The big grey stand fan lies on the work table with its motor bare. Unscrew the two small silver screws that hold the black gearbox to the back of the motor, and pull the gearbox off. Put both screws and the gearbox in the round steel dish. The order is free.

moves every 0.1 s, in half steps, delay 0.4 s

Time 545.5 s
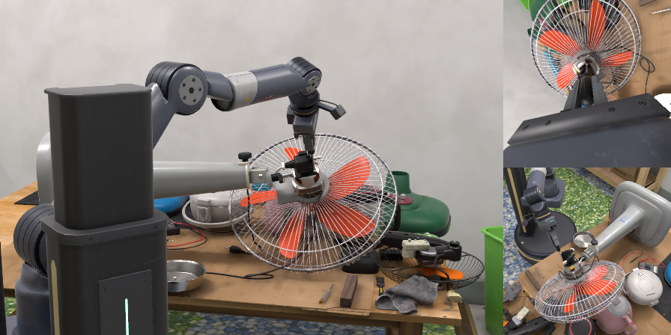C512 R532580685515578561505561421021e461536594

hold
hold
R500502502
R500498500502506504500
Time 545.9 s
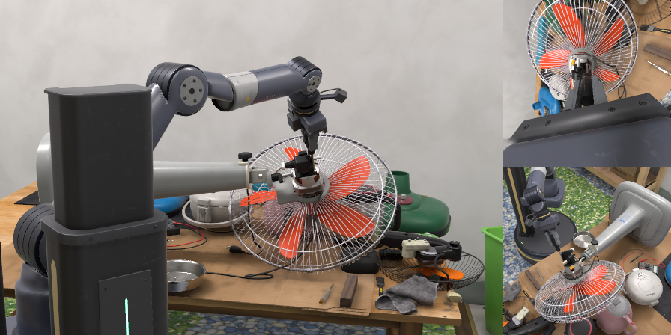C512 R533580685514578561545549426021e461536594

R500496500507538530500
R498496500514574557500
R498498498518590569500
R498496500520592571500
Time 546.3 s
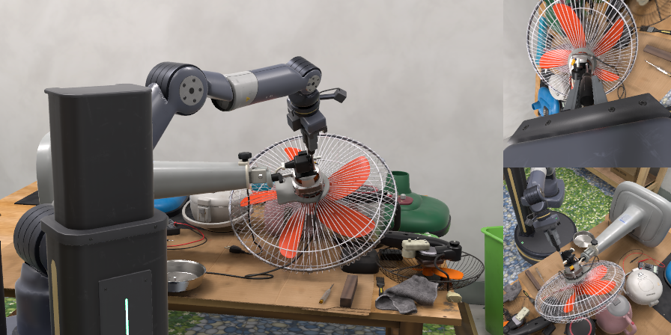C512 R533580685514578561543550425021e461536593

R500498500520592573500
R500498498518592573500
R498498498518592573500
R498498500518594573500
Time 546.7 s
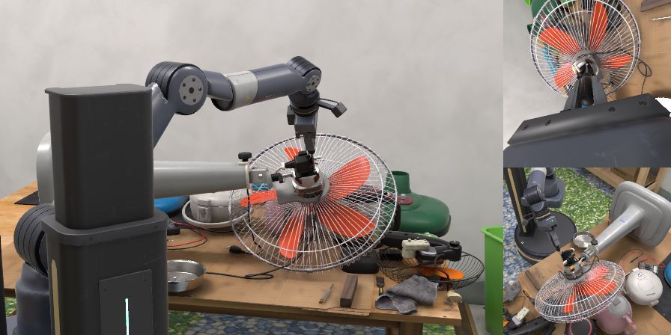C512 R533580685515578561468562429021e461536593

R498498500518592573500
R500498498520592573500
R500498498520594573500
R498498498518592571500
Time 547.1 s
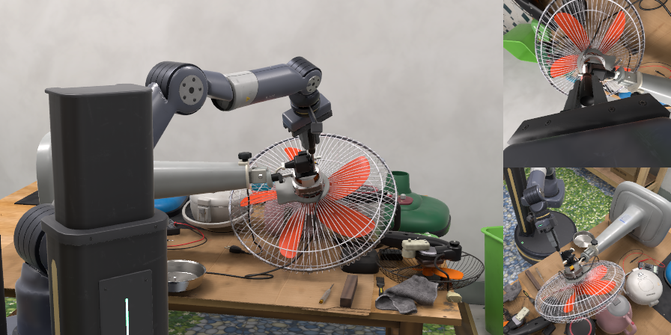C512 R533580685515578561407532482021e461536593

R498498498518592573500
R498498498520592573500
R500498498520596573500
R498498498518594573500
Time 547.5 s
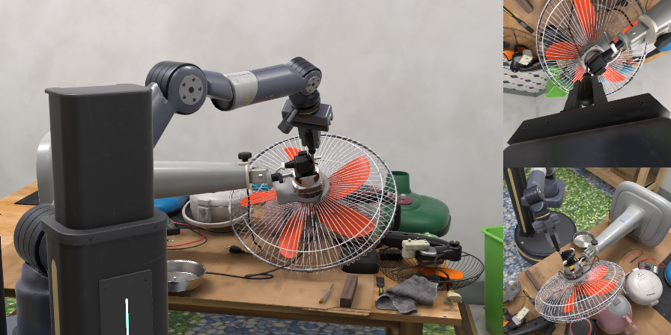C512 R533580685516577561416478549021e461536593

R498498500518592573500
R498498498520592573500
R496498498520592571500
R498498498518592571500
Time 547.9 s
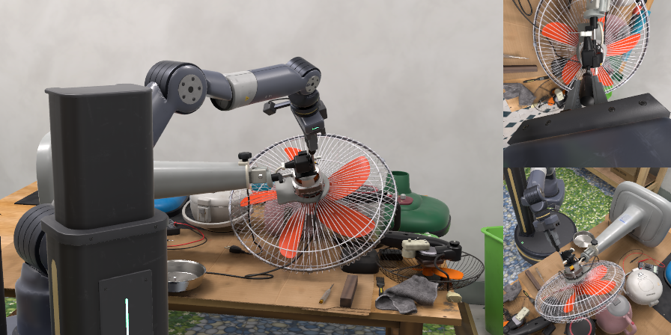C512 R533580684516578561488440579021e460536593

R498498500518592573500
R498500500518592573500
R496500498518592571500
R496498498518594571500
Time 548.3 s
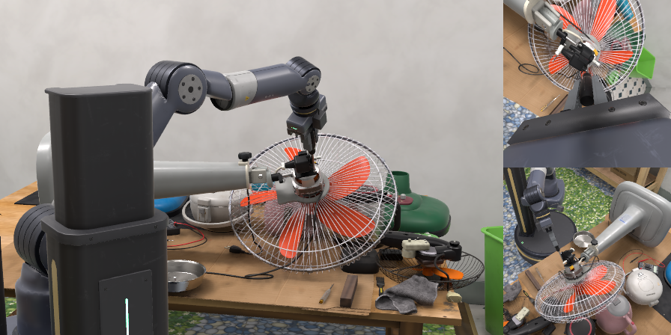C512 R533580684516578560569448550021e461536593

R496496500520594573500
R498498500518588569500
R500498498511554542500
R498498500503520516500
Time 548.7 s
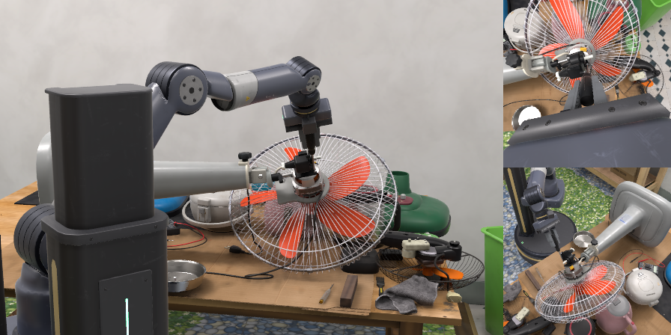C512 R533580684515578560598494483021e461536593

hold
hold
hold
hold
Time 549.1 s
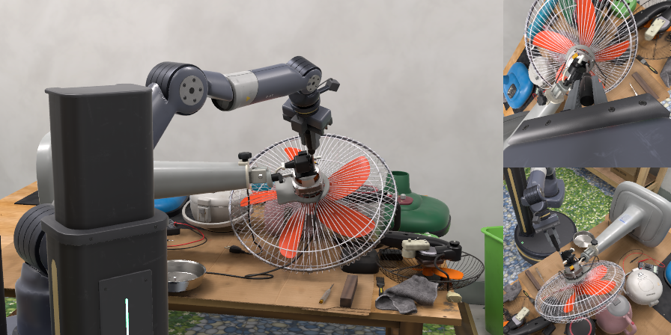C512 R533580684515578560579527446021e461536593

hold
R500502502
R500506504500494496500
R500506504493462470500
R500506504486426441500
R500506504482410429500
R500506504482406427500
